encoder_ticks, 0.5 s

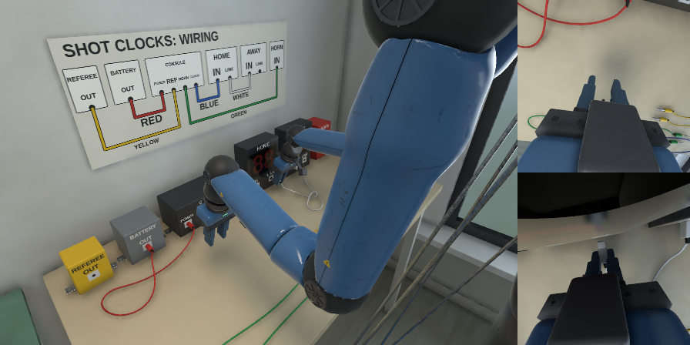R joints 3 23 60 1 -61 -4, 650 -244 48, 37 0 -93, 0 -100 0, 15. L joints -7 2 102 -2 -90 7, 504 169 117, 26 0 -97, 0 -100 0, 31. Torso joints 787. Base. Camera -5 495 640, 63 -61 -49, -70 -71 -3
2085,2313,2726,2062,1353,2006,15,1967,2075,3209,2028,1028,2125,31,787,0,0,2048

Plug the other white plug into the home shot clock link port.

2085,2382,2618,2065,1392,2004,0,1967,2078,3203,2028,1029,2124,31,787,0,0,2048
